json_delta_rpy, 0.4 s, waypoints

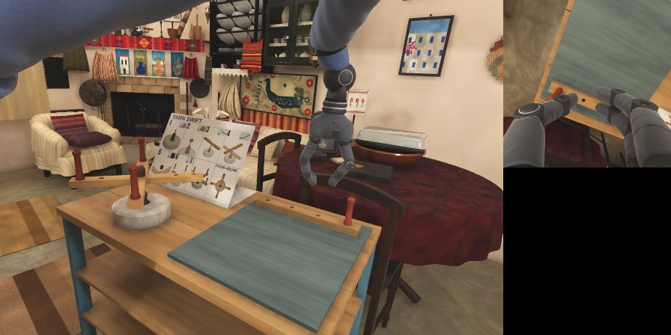R 873 -243 181, -2 2 -100, -55 84 3, 31, tips 0 -27 176, 15 26 178, -15 26 178. Base. Camera 188 -628 446, 69 66 -31, 70 -71 5

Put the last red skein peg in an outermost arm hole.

{"arm": {"position": {"x": 77.2, "y": -56.2, "z": -28.9}, "rotation": {"roll": -1.2, "pitch": -1.1, "yaw": 0.0}, "thumb": {"thumb_x": 0.0, "thumb_y": -0.1, "thumb_z": 0.0}, "index": {"index_x": 0.0, "index_y": -0.3, "index_z": -0.1}, "middle": {"middle_x": 0.0, "middle_y": 0.4, "middle_z": -0.1}}, "base": {"forward": 0.0, "left": 0.1, "turn_left": 0.0}}
